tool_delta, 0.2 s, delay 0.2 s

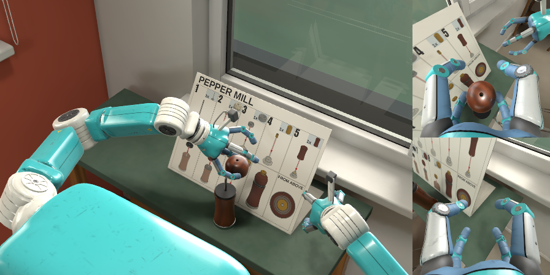R 270 959 827, -2 64 77, 72 54 -43, 66, tips 0 -40 123, 40 0 123, 0 39 123, -39 0 123. L 93 884 925, 79 61 2, 44 -56 -70, 76, tips 0 45 123, 44 0 123, 0 -45 123, -46 0 123. Camera 1121, 0 66 75, 100 0 0

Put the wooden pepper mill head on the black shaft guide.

R500500500500500500501t500500500i500500500m500500500r500500500 L495495492500500500485t500500500i501500501m500512498r512500499
